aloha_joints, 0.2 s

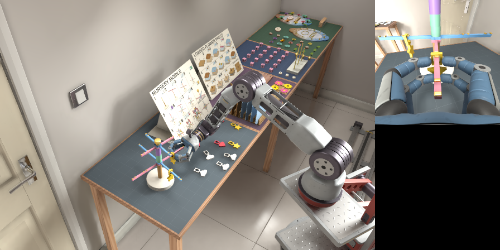R joints 70 64 91 -91 -75 115, 709 -492 880, 94 25 -24, 26 -97 1, 18, tips 19 -18 131, 18 16 132, -18 12 129, -18 -12 130. Torso joints 441. Base. Camera 1164 559 2047, -34 -68 -64, -89 45 0
[1.215, 1.125, 1.595, -1.583, -1.307, 1.999, 0.14, 0.019, -0.018, 0.131, 0.018, 0.016, 0.132, -0.018, 0.012, 0.129, -0.018, -0.012, 0.130, 0.441, 0.000, 0.000, 0.000]

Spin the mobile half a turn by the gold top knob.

[1.215, 1.125, 1.595, -1.583, -1.307, 1.999, 0.23, 0.019, -0.023, 0.130, 0.018, 0.023, 0.131, -0.018, 0.022, 0.130, -0.018, -0.022, 0.130, 0.441, 0.000, 0.000, 0.000]
